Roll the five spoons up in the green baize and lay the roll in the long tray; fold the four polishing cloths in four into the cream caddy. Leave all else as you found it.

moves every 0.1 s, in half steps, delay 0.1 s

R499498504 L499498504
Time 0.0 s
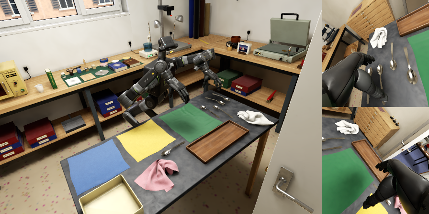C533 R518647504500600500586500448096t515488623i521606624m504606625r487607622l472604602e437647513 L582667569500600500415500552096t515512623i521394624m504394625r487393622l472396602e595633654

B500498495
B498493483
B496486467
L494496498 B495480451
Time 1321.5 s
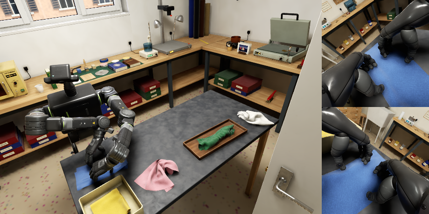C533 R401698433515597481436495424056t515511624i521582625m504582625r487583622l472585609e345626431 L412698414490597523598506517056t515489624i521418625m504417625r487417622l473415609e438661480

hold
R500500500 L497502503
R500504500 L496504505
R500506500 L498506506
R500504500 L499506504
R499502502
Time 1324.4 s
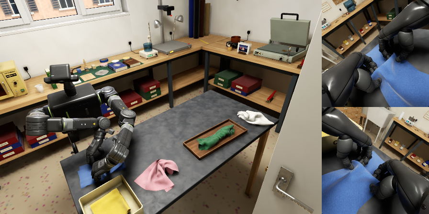C533 R401700432515597480436494424003t517542619i520558623m504563624r488565621l473565609e346627431 L411700415490597522598506517006t517460620i521440623m504437624r488435622l472435609e439663480

R499504504t500503500i500496500r500498500l500496500 Lt500494499i500504500m500503500r500502499l500503500
Rt500498501i500497500l500496500 Lt499502502i500502500l500504500
R499506504t499496502i500498500m500499501l500496500 L501508503t499505502i500501500r499501500
Rt499495502r499500500l500497500 Lt499506503i500501501m500501501r499499500l500504500
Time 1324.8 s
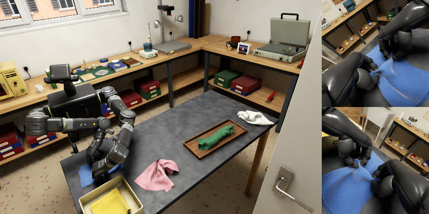C533 R401700432515597480436494424003t517542620i521558624m504561624r488564621l473561609e346627431 L411700415491597522599506516002t516457620i521441624m504439624r488436621l472438609e438663480

Rt499495502i500500501m500500501l500498500 L501506503t499506502i500500501
Rt499495502r499501500l500498500 Lt499506502i500499501m500500501
Ri500501501 Lm500500501r500498501l500502500
Rt500497501r499501501
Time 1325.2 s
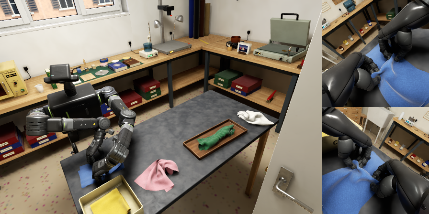C533 R401700432515597480436494424009t515536623i521558625m504560624r488564621l473558609e346627431 L411700415491597522598506516008t515464623i521441625m504440624r488435621l472441609e439663480

Rr500502501l500499500 Lt500502501
Rt500498501 Lt500502501
Lt500502501
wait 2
Rt500506498i500496499m500498500r499501500l500499500 Lt500494498i500503499m500502500r499500500
Rt502518494i500490497m500494499r499499500 Lt502483494i499509497m500505499r500501500
R499504504t503528487i499485494m500491497r500498500 Lt503472487i499515494m500508497r500502500
Rt503527486i499485493m500491497r500498500 Lt503474487i499515494m500508497r500503500
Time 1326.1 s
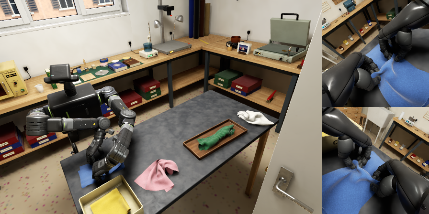C533 R401700432515597480436494424004t516539623i521556624m505559624r488564621l473556609e346627431 L411700415491597522598506516004t516461622i521443624m504441624r488435621l472443609e439663480

Ri499484493m500492497r500498500l500499500 L502504501m500508497l500501500
Lr500502500
Rt503525487i499483493m500492497l500498500 Lt503477488i499517493m501508497r500502500l500502500
Rt503526487r500498500 Lt503476488
Ri498482493m500492497 L499506502m500509497r500502500
Rm500491497l500499500 L499506502
